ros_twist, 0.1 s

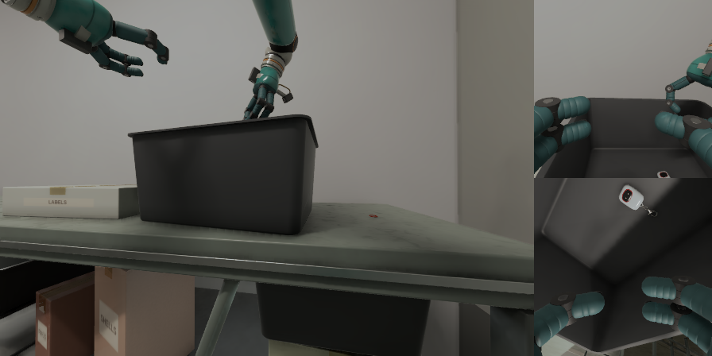R 560 -334 244, 27 27 -92, -94 26 -20, 30, tips 0 -24 129, 12 23 131, -12 23 130. L 608 -122 339, 47 -88 1, -88 -47 -1, 53, tips 0 36 134, 12 -35 134, -12 -35 135. Camera 171 -59 102, 76 -65 1, -65 -76 0

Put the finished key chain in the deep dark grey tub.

right_twist: {linear: {x: 0.001, y: -0.003, z: 0.050}, angular: {x: 0.00, y: -0.03, z: 0.00}}
right_gripper: {position: 0.030}
right_thumb: {thumb_x: 0.000, thumb_y: 0.000, thumb_z: 0.000}
right_index: {index_x: 0.000, index_y: 0.000, index_z: 0.000}
right_middle: {middle_x: 0.000, middle_y: 0.000, middle_z: 0.000}
left_twist: {linear: {x: 0.000, y: 0.000, z: 0.000}, angular: {x: 0.00, y: 0.00, z: 0.00}}
left_gripper: {position: 0.054}
left_thumb: {thumb_x: 0.000, thumb_y: 0.000, thumb_z: 0.000}
left_index: {index_x: 0.000, index_y: 0.000, index_z: 0.000}
left_middle: {middle_x: 0.000, middle_y: 0.000, middle_z: 0.000}
